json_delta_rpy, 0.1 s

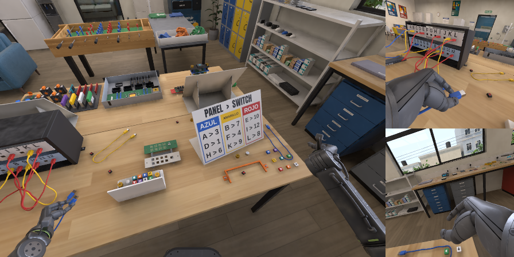R 507 -512 225, 82 -6 -57, -7 -100 0, 12, tips 13 22 104, 13 57 105, 5 36 62, -8 34 56, -18 33 50. L 310 487 95, 68 -31 -67, -42 -91 0, 3, tips 14 -28 105, 13 -50 105, 5 -37 53, -9 -36 47, -18 -35 43. Base. Head 0 48. Camera 130 0 743, 67 0 -74, 0 -100 0

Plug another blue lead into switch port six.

{"right": {"position": {"x": 0.3, "y": -0.1, "z": -0.2}}, "left": {"position": {"x": 5.8, "y": -4.9, "z": -6.5}, "rotation": {"roll": 0.4, "pitch": 0.5, "yaw": 0.0}, "grip": 0.00, "thumb": {"thumb_x": -1.2, "thumb_y": 0.1, "thumb_z": 0.1}}}
